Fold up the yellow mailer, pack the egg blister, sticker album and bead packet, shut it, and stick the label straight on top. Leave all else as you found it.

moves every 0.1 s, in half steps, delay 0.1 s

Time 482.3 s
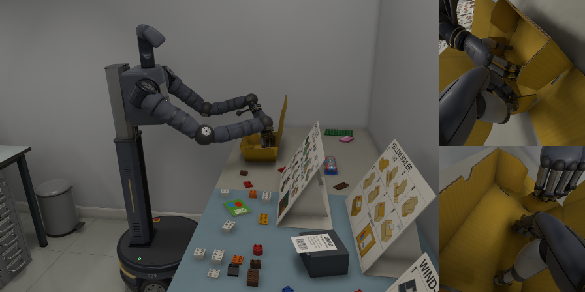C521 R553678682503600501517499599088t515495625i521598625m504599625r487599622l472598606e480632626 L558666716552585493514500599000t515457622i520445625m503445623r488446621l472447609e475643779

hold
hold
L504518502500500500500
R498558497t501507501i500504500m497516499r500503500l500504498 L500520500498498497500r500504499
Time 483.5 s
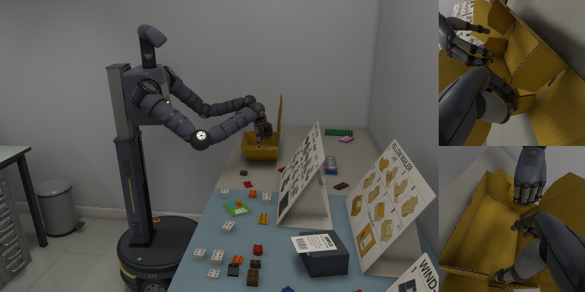C521 R546658673505600500533498594083t515500625i521595625m504601626r487596622l472598606e475632611 L558667716555583492514500599000t515456622i520445625m503445623r487446621l472447609e472645780

R473440453501530494500t500505500i500495500m500501500l500497501
R476456454504534495500t501521500i500488501m500498501
R479476459508536497500t500501500i501500500m500497500 L498516501500500500500i499524487m502508497r501505498
R485494465511536498500t500495500 L497520502500500496500
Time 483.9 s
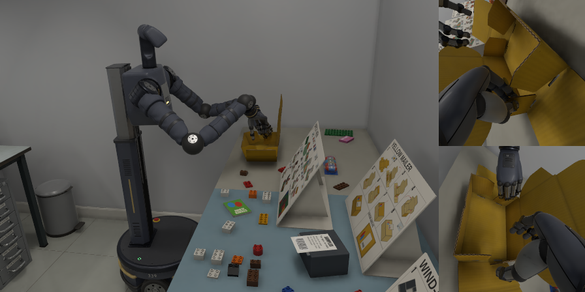C521 R540646663510600501554494584064t516511625i521586626m504595626r487592622l473590609e468631599 L558667716555583492514500599000t515456622i520445625m503445623r487446621l472447609e472645780

R487502468511536498500 L497522502500500496500
R487504468511538498500t500495500i500502500 L497522502500500496500
R486504466509538499500 L497524502500500496500m500509496r500504499
R486504466511536498500 L499524503500498496500
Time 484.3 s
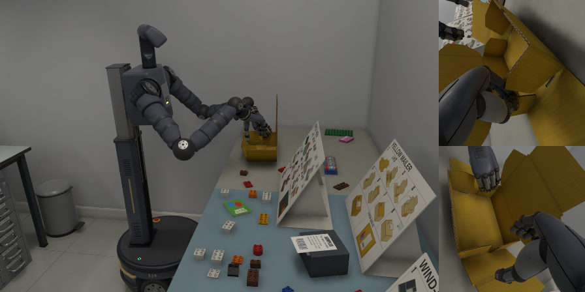C521 R537645656513599506575487565075t515502625i521592625m504592625r487592622l473590609e459634592 L557669716560580491514500599000t516456622i521445625m505445624r488446621l472447609e469647781

R487504468511536498500 L501520502
R487506468511538498500 L502520503501500502500
R490504469511538498500
R489504467511536498500t500498499
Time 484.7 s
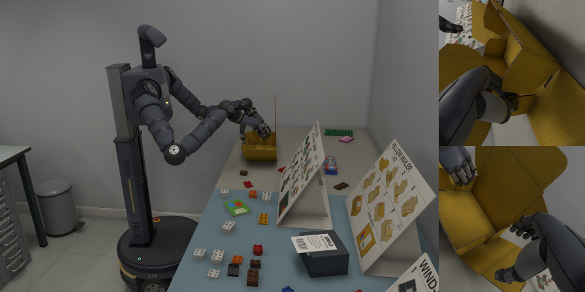C521 R533646649517598510590481540075t515502625i521591625m504592625r487592622l473590609e450638588 L557669716562578491514501599000t515456622i521445625m504445624r487446622l472447609e467648782

R487504468509536499500t500504500i500497500m500498500
R487504468509536499500t500501500i500499500m500499500
R487502468510538496500
R487504468510538496500i500501500m500501500
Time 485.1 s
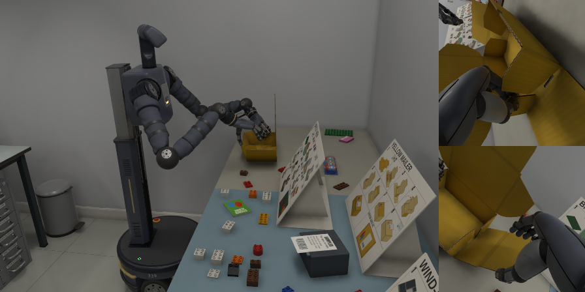C521 R530646641522597512596477513072t515503625i521590625m504591625r487592622l473590609e443641587 L557669716562578491514501599000t515456622i521445625m504445624r487446622l472447609e467648782

R487504468511536498500i500501500
R488504470511536498500r500499500
R488504470509538499500
R488506470509536499500
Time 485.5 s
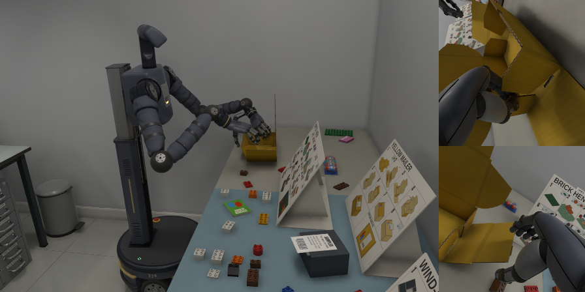C521 R527646634528595513595475484073t515503625i521591625m504591625r487592622l473590609e436645587 L557669716562578491514501599000t515456622i521445625m504445624r487446622l472447609e467648782

R488514470513534499500 Lt507466479i498525487m500508497
R489530474517528497500
R493558493520506495500
R500576514520488490500
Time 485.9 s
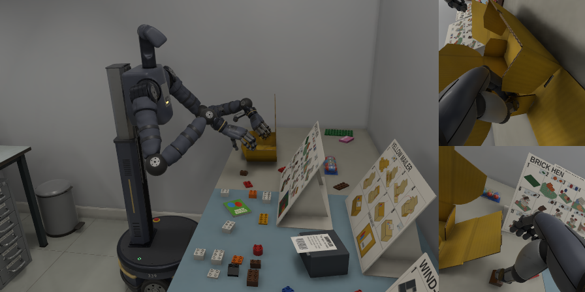C521 R524650629533593517589476461073t515503625i521591625m504591625r487591622l473590609e429650590 L557669716562578491514501599000t515456622i521445625m503445624r487446622l472447609e467648782

R503546538510492482500
R504500559499504475500
R504476571493508474500
R503474573490506476500
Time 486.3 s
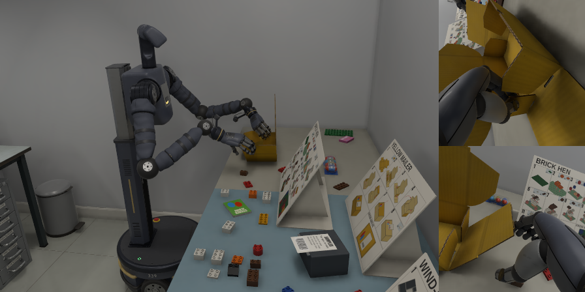C521 R524656638545586523586465462074t515503625i521591625m504591625r487591622l473590609e418656596 L557669716562578491514501599000t516456622i521445625m503445624r487446622l472447609e467648782

R504478571491502482500
R503484566490500487500
R504490563490498495500
R502496560494496501500e528512537
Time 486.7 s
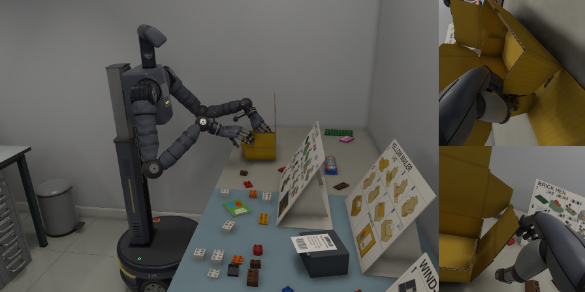C521 R525651652556581516580452463074t515503625i520592625m504591625r487591622l473590609e420663611 L557669717562578491514501599000t516456622i521444625m503446624r487448621l472447609e467648782

R503502538i501498500 Lt506465478i498526485m501506497
R505504516497498502500i502498500 L501522497t505465477i499522489m501508496r501504498
hold
Ri502498501
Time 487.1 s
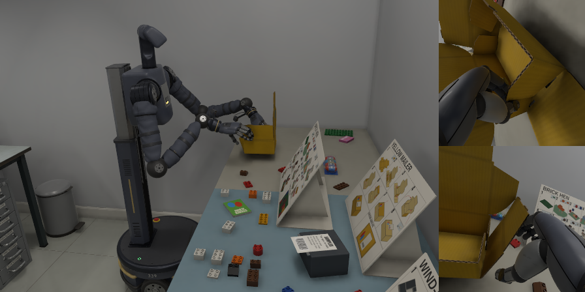C521 R525650658556581515580451465074t515503625i520592625m504591625r487591622l473590609e424665616 L557669717562578491513501599000t516456622i519444625m504447623r488450620l472447609e467648782

hold
Rt500498500i502500501m500502501r500502500l499505498
R503506508499496506500i502501500m500502500r500503500 Lt506466478i501524488r500502500
R498506513501494509500t500497500i502502500m500502500
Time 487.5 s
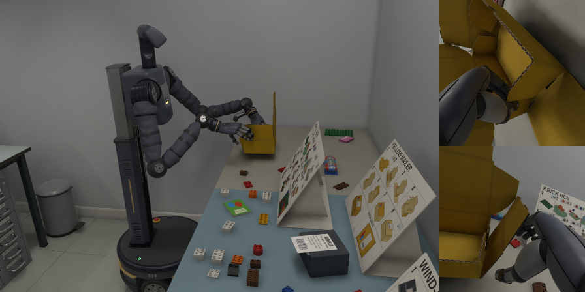C521 R525650658556582515580452465076t515502625i521592626m504593625r487592622l473591609e424665616 L557669717562578491514501599000t516456622i518443625m504447624r488450620l472447609e467648782

R497506518500492512500t500496500i502504500m500503500r500504500l500506498
R499506522500492512500t500498500i502502501m500502500r500502500l500505498
R501508525498490508500t500497500i501503500m500503500r500503500l500505498
R504512526497490507500 Lt505465478i500523489
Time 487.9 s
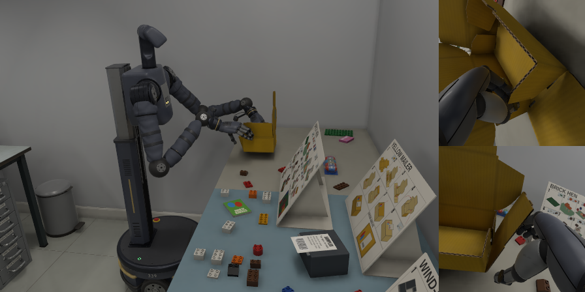C521 R523650661550585518584457468083t515498625i521597626m504595625r487596622l473596606e426664617 L557668717562578491513501599000t516456622i520443625m504447623r488451620l472447609e467648782

R509514525497492507500t500499500i501500500
R510514527497492507500
R508512521
Ri501498501
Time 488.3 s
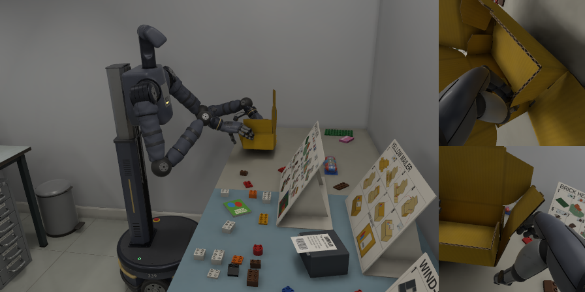C521 R524652666547586520587459472086t515497625i521599625m504597625r487597622l473598606e428665619 L557668717562578491513501599000t516456622i518443625m504448623r488452620l472447609e467648782

hold
Ri502497501
Ri501498500m500499500r500499500l500499501
R500506493498502501500t500505501m500498500r500498500
R495506477500508500500t501518501i500491501m500495500r500497500l500498501
